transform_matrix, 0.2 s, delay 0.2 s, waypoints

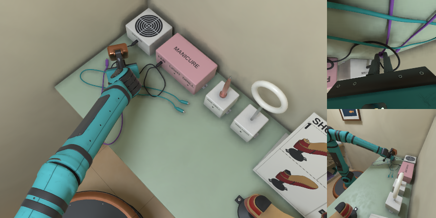R 427 591 883, 9 73 -68, -99 13 1, 11. Camera 369 -20 1844, 14 37 -92, 93 -36 0
matrix: -0.092 -0.992 0.086 0.427 -0.675 0.126 0.727 0.591 -0.732 0.009 -0.681 0.883; gripper: 0.011

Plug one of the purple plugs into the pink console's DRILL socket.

matrix: -0.303 -0.898 0.319 0.461 -0.610 0.440 0.659 0.525 -0.732 0.006 -0.681 0.917; gripper: 0.000
